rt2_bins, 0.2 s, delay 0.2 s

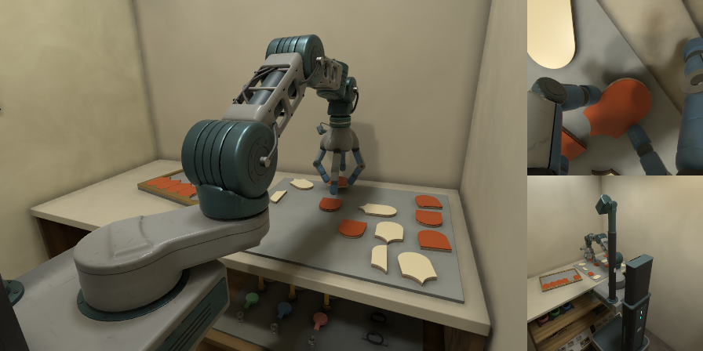R 696 -153 47, 0 0 -100, 11 -99 0, 51, tips 0 -35 157, 103 0 153, 0 35 157, -103 0 153. Base. Camera -201 -356 379, 84 43 -33, 44 -90 -5

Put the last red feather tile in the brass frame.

0 110 163 129 127 129 195 198 128 128 128 127 128 129 128 128 128 129 128 129 128 128 128
